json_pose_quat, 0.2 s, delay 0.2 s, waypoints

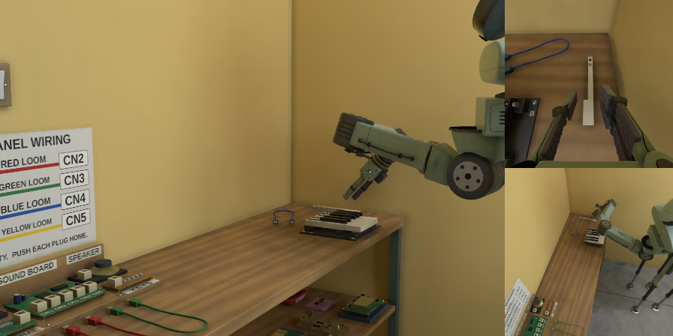R 566 -574 74, 63 -22 -75, -32 -95 0, 40. Base. Camera 379 1469 440, 25 -96 -14, -97 -25 0
{"arm": {"position": [0.566, -0.574, 0.074], "rotation": [0.059, 0.922, -0.153, 0.352], "gripper": 0.040}, "base": [0.000, 0.000, 0.000]}

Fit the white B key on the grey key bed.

{"arm": {"position": [0.567, -0.573, 0.042], "gripper": 0.032}}
